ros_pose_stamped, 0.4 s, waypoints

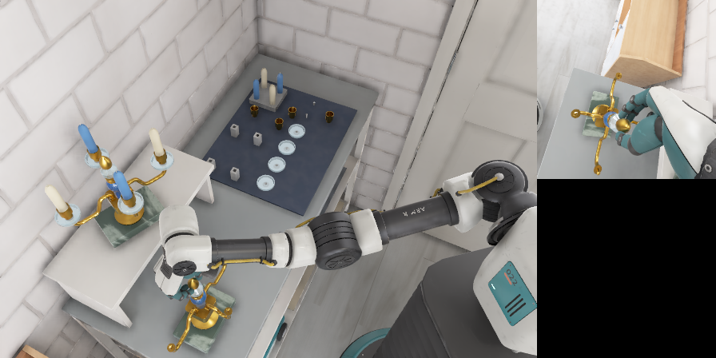R 636 -262 256, -36 -19 -91, 80 44 -40, 22, tips 15 29 124, 24 64 125, 7 67 126, -10 41 66, -21 39 59. Base. Camera 565 196 1272, -14 -56 -82, -97 25 -1
pose: {position: {x: 0.6359, y: -0.2621, z: 0.2562}, orientation: {x: -0.500, y: -0.841, z: 0.178, w: 0.106}}
gripper: {position: 0.0217}
thumb: {thumb_x: 0.0148, thumb_y: 0.0292, thumb_z: 0.1239}
index: {index_x: 0.0240, index_y: 0.0643, index_z: 0.1254}
middle: {middle_x: 0.0066, middle_y: 0.0674, middle_z: 0.1255}
ring: {ring_x: -0.0097, ring_y: 0.0405, ring_z: 0.0659}
little: {little_x: -0.0214, little_y: 0.0388, little_z: 0.0594}
base: {forward: 0.0000, left: 0.0000, turn_left: 0.000}

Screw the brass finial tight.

pose: {position: {x: 0.6358, y: -0.2648, z: 0.2562}, orientation: {x: -0.810, y: -0.549, z: 0.118, w: 0.170}}
gripper: {position: 0.0049}
thumb: {thumb_x: 0.0158, thumb_y: 0.0392, thumb_z: 0.1209}
index: {index_x: 0.0226, index_y: 0.0567, index_z: 0.1233}
middle: {middle_x: 0.0055, middle_y: 0.0597, middle_z: 0.1228}
ring: {ring_x: -0.0097, ring_y: 0.0405, ring_z: 0.0606}
little: {little_x: -0.0199, little_y: 0.0388, little_z: 0.0542}
base: {forward: 0.0000, left: -0.0001, turn_left: 0.000}
